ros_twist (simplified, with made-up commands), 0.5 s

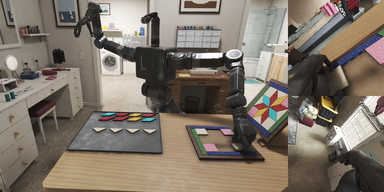R 341 -392 475, 0 0 -100, 100 0 0, 96, tips 15 -12 123, 21 106 124, 4 106 125, -13 107 122, -28 104 102. L 260 723 12, 10 9 -99, -73 -67 -13, 34, tips 16 -14 110, 15 -80 111, 7 -45 64, -10 -42 58, -22 -41 52. Base. Camera 1059 851 514, -69 -63 -35, -67 74 1

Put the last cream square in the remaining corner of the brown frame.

right_twist: {linear: {x: 0.000, y: 0.000, z: 0.000}, angular: {x: 0.00, y: 0.00, z: 0.00}}
right_gripper: {position: 0.096}
right_thumb: {thumb_x: 0.000, thumb_y: 0.000, thumb_z: 0.000}
right_index: {index_x: 0.000, index_y: 0.000, index_z: 0.000}
right_middle: {middle_x: 0.000, middle_y: 0.000, middle_z: 0.000}
right_ring: {ring_x: 0.000, ring_y: 0.000, ring_z: 0.000}
right_little: {little_x: 0.000, little_y: 0.000, little_z: 0.000}
left_twist: {linear: {x: -0.002, y: 0.003, z: 0.003}, angular: {x: 0.00, y: 0.00, z: 0.00}}
left_gripper: {position: 0.034}
left_thumb: {thumb_x: -0.001, thumb_y: 0.011, thumb_z: 0.003}
left_index: {index_x: -0.001, index_y: -0.011, index_z: 0.002}
left_middle: {middle_x: 0.000, middle_y: 0.000, middle_z: 0.000}
left_ring: {ring_x: 0.000, ring_y: 0.000, ring_z: 0.000}
left_little: {little_x: 0.000, little_y: 0.000, little_z: 0.000}
cmd_vel: {linear: {x: 0.000, y: 0.000}, angular: {z: 0.000}}
